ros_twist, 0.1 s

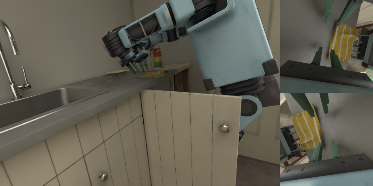R 471 -53 951, -40 20 -90, 91 -4 -41, 27. L 476 49 950, -40 -33 -86, -91 4 41, 27. Base. Camera -94 836 1064, 56 -78 -26, -83 -55 -12

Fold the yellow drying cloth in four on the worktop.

right_twist: {linear: {x: 0.033, y: -0.022, z: 0.066}, angular: {x: -0.01, y: -0.35, z: 0.04}}
right_gripper: {position: 0.030}
left_twist: {linear: {x: 0.028, y: 0.017, z: 0.075}, angular: {x: -0.03, y: -0.39, z: 0.08}}
left_gripper: {position: 0.030}
cmd_vel: {linear: {x: 0.000, y: 0.000}, angular: {z: 0.00}}
